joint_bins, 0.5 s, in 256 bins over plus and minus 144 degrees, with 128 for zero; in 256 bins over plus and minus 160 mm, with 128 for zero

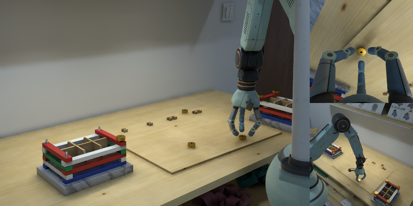R joints 28 37 121 9 18 -51, 353 -200 40, 0 0 -100, 97 25 0, 38, tips 0 -27 146, 23 14 146, -23 13 146. Torso joints 308. Base. Camera -402 884 514, 71 -64 -28, -66 -75 1

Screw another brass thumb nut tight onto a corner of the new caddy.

128 130 127 128 127 128 68 128 128 128 128 128 128 128 128 128 128 128 128 128
